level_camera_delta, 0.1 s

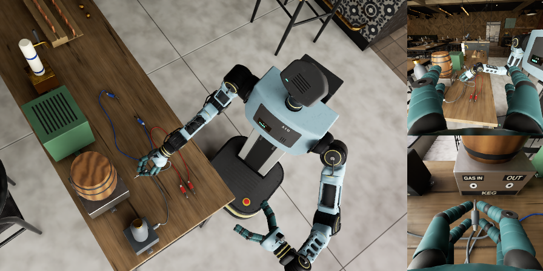R -85 1608 506, -66 60 -45, -57 -1 82, 4, tips 19 -10 131, 19 10 131, -19 14 132, -19 -13 132. L 318 1278 250, -65 7 75, 76 2 66, 112, tips 19 66 131, 19 -66 131, -19 -66 131, -19 66 131. Base. Camera 1683, 11 91 39, 99 -12 0

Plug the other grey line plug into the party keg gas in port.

R492507489500500500501t500500500i500501500m500474487r500524488 L500500500500500500500 B500500500
